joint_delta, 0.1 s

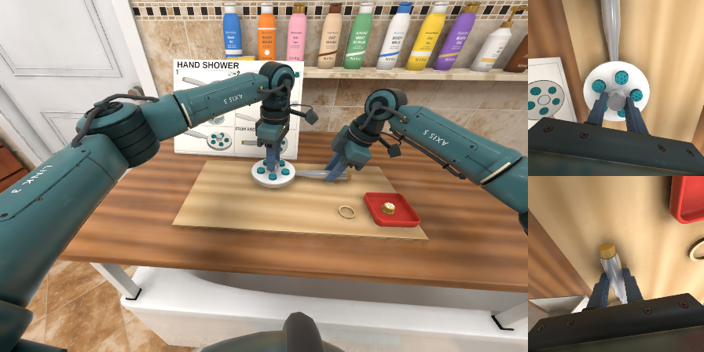R joints 82 28 -70 76 -92 86 131, 571 -99 29, 10 32 -94, -99 -6 -12, 25. L joints 95 12 -84 62 -89 98 -52, 561 58 55, 1 0 -100, -98 22 -1, 31. Torso joints 253. Base. Camera 115 14 354, 78 12 -61, 16 -99 0

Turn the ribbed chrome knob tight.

R500500500499500500501475 L499500500502500500240470
